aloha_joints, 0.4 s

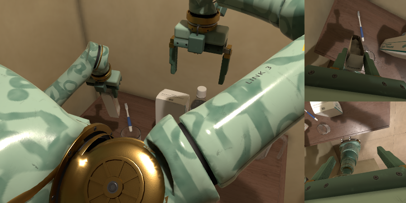R joints 122 42 -109 102 -102 105 -157, 436 -207 479, 0 0 -100, 0 -100 0, 110. L joints 35 1 -27 91 131 134 -13, 526 130 258, 36 13 -92, 22 -97 -5, 41. Torso joints 512. Camera -111 -337 835, 71 33 -63, 41 -91 -2
[0.615, 0.020, -0.475, 1.595, 2.279, 2.333, -0.222, 0.37, 2.123, 0.732, -1.910, 1.784, -1.774, 1.838, -2.748, 1.00, 0.512]

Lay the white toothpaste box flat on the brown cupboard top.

[0.370, 0.026, -0.399, 1.657, 2.248, 1.832, 0.143, 0.28, 2.123, 0.731, -1.910, 1.784, -1.775, 1.838, -2.747, 1.00, 0.513]
